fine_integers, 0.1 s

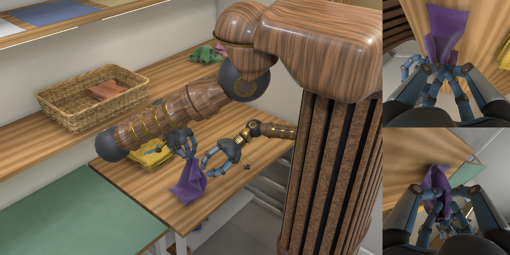R 450 -26 129, 31 79 -53, 13 52 84, 33, tips 0 -27 177, 26 0 177, 0 26 177, -26 0 177. L 537 -1 184, -18 -34 -92, 70 62 -36, 4, tips 0 11 178, 16 -2 181, -1 -12 179, -5 0 177. Base. Camera -402 918 1196, 59 -59 -55, -72 -69 -3
44959,-2558,12868,3966,25443,13867,3345,0,-2739,17724,2627,-8,17666,14,2566,17700,-2564,11,17701,53662,-119,18380,-12197,-28000,6041,368,0,1147,17813,1643,-206,18111,-79,-1181,17913,-498,-33,17656,0,0,0

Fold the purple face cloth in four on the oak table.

45357,-1425,12201,3975,25461,13833,1456,0,-1539,17224,1027,-8,16866,14,966,16900,-964,11,16901,53649,-130,18397,-12192,-28003,6034,53,0,-1906,15543,-3241,-8,14113,-11,3121,14155,3355,26,14184,-1,1,0
